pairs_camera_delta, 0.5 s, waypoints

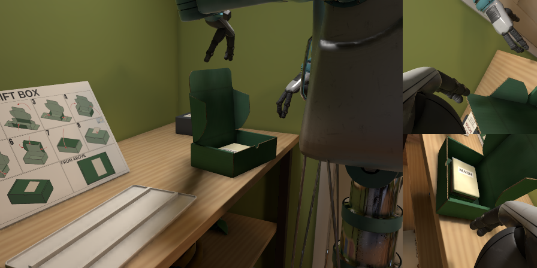R 340 -79 1298, 14 95 27, -97 19 -18, 96, tips 15 -12 123, 22 107 124, 4 107 125. L 55 -242 1172, -20 89 40, -63 20 -75, 96, tips 15 12 123, 21 -106 124, 4 -106 125. Base. Camera 1181, 0 -97 -24

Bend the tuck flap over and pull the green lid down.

R: position x=-60 y=-7 z=+29 rotation rx=+1.0 ry=-13.8 rz=+3.1 thumb thumb_x=+0 thumb_y=+1 thumb_z=+0 index index_x=+0 index_y=+0 index_z=+0 middle middle_x=+0 middle_y=+0 middle_z=+1 | L: position x=-35 y=+27 z=+38 rotation rx=-1.0 ry=+6.0 rz=+3.3 thumb thumb_x=+0 thumb_y=+0 thumb_z=+0 index index_x=+0 index_y=-1 index_z=-1 middle middle_x=+0 middle_y=+0 middle_z=+0 | base forward=+0 left=+0 turn_left=+0.0
